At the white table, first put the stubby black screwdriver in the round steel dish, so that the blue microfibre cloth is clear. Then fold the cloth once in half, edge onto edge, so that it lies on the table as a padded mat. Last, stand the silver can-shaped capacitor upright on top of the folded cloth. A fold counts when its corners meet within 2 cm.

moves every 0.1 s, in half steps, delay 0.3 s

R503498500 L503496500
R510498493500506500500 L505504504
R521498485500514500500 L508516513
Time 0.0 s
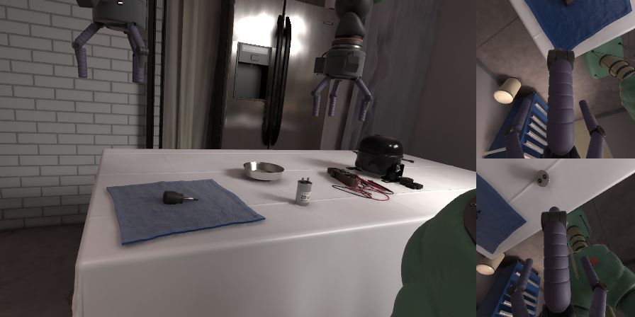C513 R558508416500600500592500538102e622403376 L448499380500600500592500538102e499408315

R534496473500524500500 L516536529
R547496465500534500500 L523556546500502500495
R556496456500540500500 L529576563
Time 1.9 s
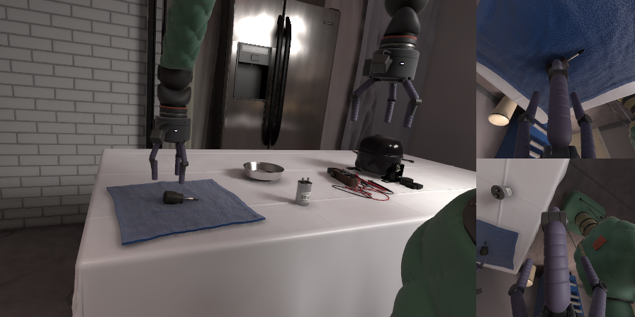C513 R578508401500600500599500487102e639396365 L464554420500600500594500534066e495446352

hold
hold
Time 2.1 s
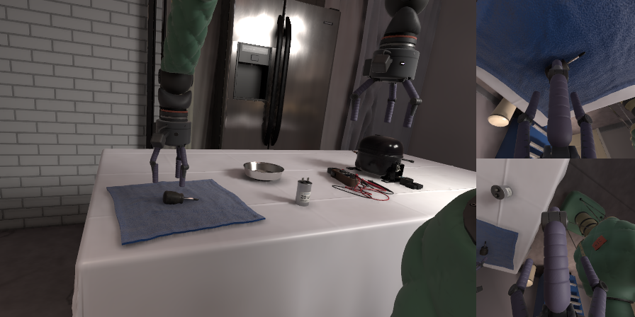C513 R578508401500600500599500487102e639396365 L464555420500600500594500534066e495447352

hold
R504494498 L502494497
L504492498
hold
L504494498
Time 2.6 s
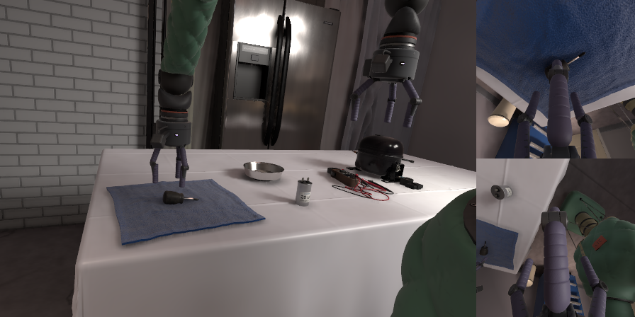C513 R578508401500600500599500487102e639396365 L464555420500600500594500534066e495447352

hold
hold
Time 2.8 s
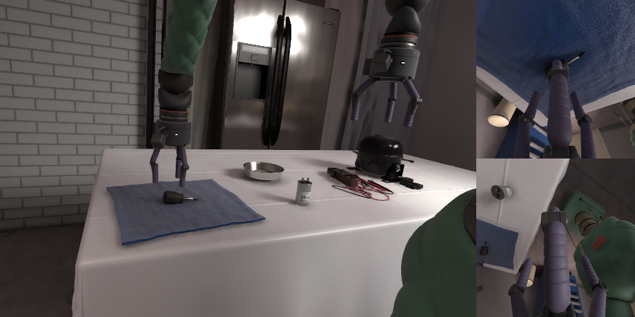C513 R578508401500600500599500487102e639396364 L464555420500600500594500534066e495446352

L501510498
L498526499500498500500
L498546499
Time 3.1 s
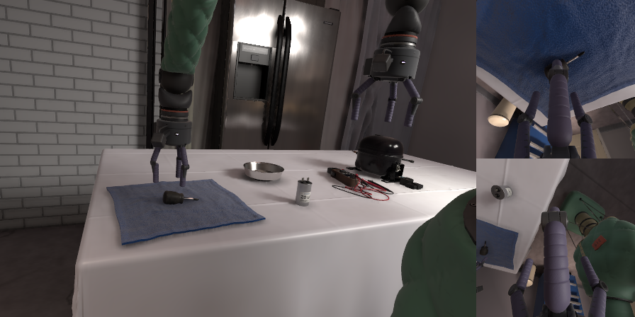C513 R578508401500600500599500487102e639396364 L464555420500600500594500534066e495446352

L498556499499496502500
L500552500
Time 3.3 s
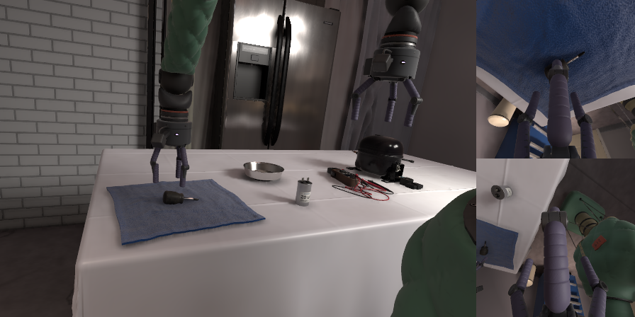C513 R578508401500600500599500487102e639396364 L464557420500600500594500535066e495447352

L503542500499496502488
L503526500500498500500
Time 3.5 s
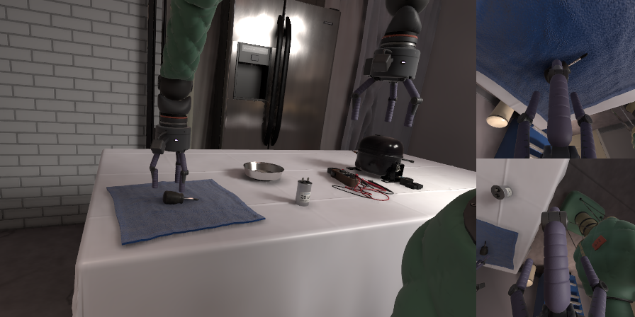C513 R578508401500600500599500487102e639396364 L464561420500600500594500535066e494451353

hold
hold
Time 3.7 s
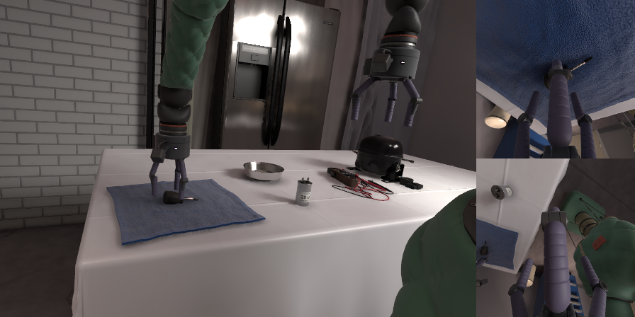C513 R578508401500600500599500487102e639396364 L464566420500600499593500536065e494454354

hold
L501498498
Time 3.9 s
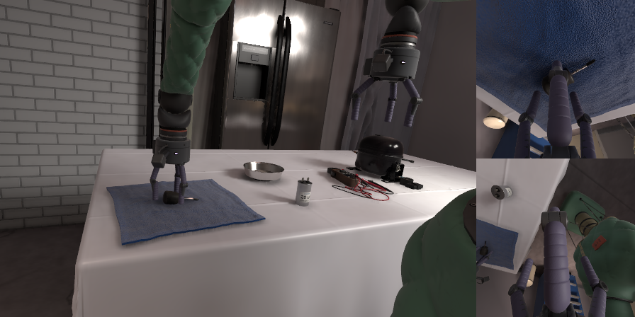C513 R578508401500600500599500487102e639396364 L464567420500600500593500537054e494455355

L501498498500500500460
L501496498500500500460
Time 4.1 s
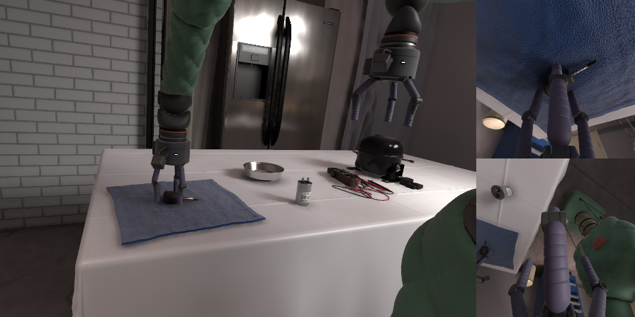C513 R578508401500600500599500487102e639396364 L464567420500600500593500537054e494455355

L501496498500500500460
L501496498500500500490
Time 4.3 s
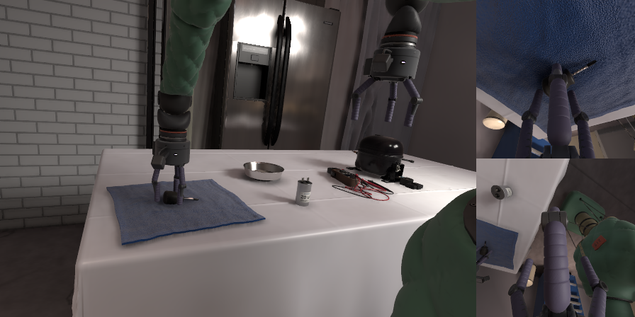C513 R578508401500600500599500487102e639396364 L464567420500600500593500537046e494455355

L503492500500500500490
L504482498500500500490
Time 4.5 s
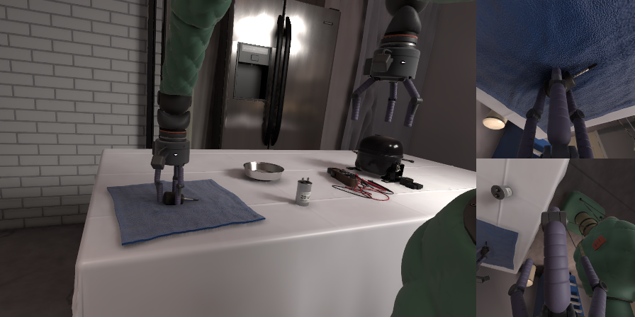C513 R578508401500600500599500487102e639396364 L464567420500600500593500537038e494455355

L504464498500500500490
L501444498
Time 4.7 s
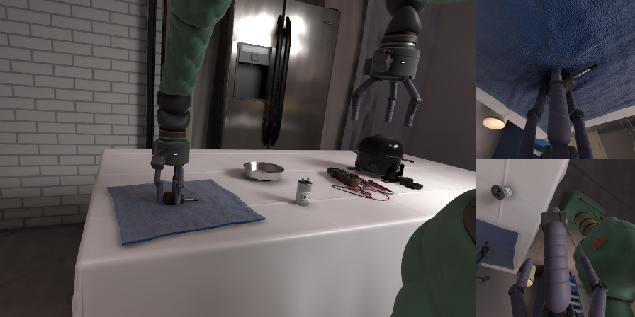C513 R578508401500600500599500487102e639396364 L464567420500600500593500537038e494455355

L501428498
L501418498
